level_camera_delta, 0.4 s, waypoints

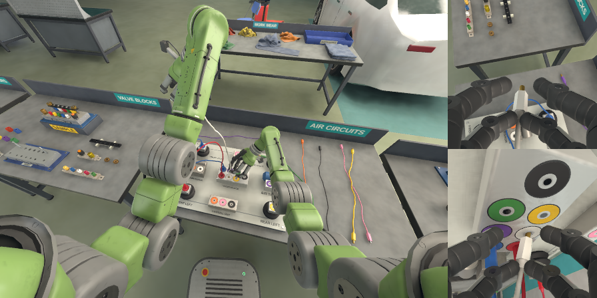R 50 720 436, -61 76 -24, 18 -16 -97, 34, tips 19 -25 147, 18 25 147, -18 9 146, -18 -10 147. L -177 318 514, -56 79 26, 43 1 90, 19, tips 18 17 147, 18 -18 147, -18 -12 147, -18 5 144. Base. Camera 813, 0 78 63, 100 0 0

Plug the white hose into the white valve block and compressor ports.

R494496486517510484501t500500500i500500500m500478487r500516493 L502510498500500498501t500500500i500499500m500514494r500484492 B500500500
